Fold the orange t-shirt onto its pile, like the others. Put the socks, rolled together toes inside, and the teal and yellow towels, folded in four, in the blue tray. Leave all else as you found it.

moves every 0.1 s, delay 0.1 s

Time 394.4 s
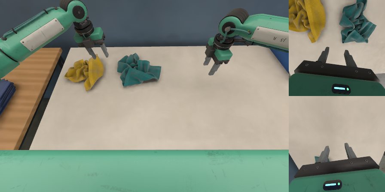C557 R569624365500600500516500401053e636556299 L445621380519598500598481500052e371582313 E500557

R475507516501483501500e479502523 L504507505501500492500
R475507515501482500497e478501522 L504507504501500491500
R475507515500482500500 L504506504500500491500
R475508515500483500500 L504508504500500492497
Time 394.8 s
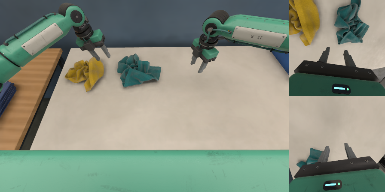C557 R558629372500600500542500409050e627557309 L447625382531595500595469500048e371585311 E500557

R475507516501483500500 L506505505501500492500
R476508515501482500500 L505506504500500492500
R476507515500482500500 L505505504500500492500
R475507515500482500500 L504506504500500492500
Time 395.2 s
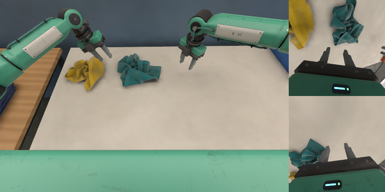C557 R547632379500600500564500423050e617560317 L450628385543590500590457500045e371590310 E500557

R475507516500482501500 L504507504500501492500
R475508516501483501497 L505506505501500491496
R476508515501483500497 L505506504501500491500
R476507515501482500500 L505506504500500492500
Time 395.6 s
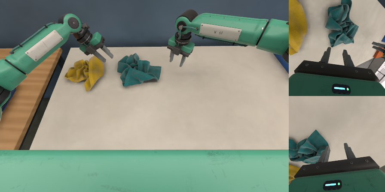C557 R537636386500600500582500443047e606562324 L452631387554584500584446499041e372594308 E500557

R476507515500482500500 L505506504500500492500
R476508515500483500500 L505505505501500492500
R476508515501483500500 L505506504500500492500
R478506514501484500500 L504505504500500493497
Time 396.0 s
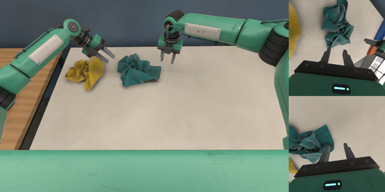C557 R526640393500600499594500467047e594566330 L454634389564577500577436499041e374598307 E500557

R486503508500490500500 L503503502500500495500
R496500502500496501500
hold
hold
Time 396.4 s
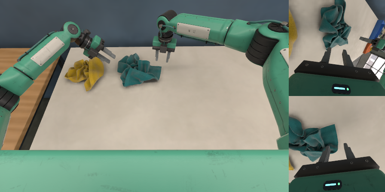C557 R521641397500600499598500479047e586567332 L455636390569573499573431500038e376601307 E500557

hold
hold
hold
hold
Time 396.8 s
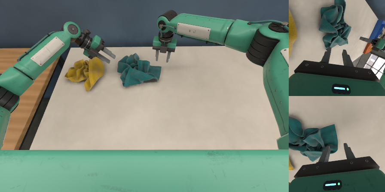C557 R521641397500600500598500479047e586567332 L455636390568573499573432500038e375601307 E500557

L502498498
R502499499 L503498498
hold
hold
hold
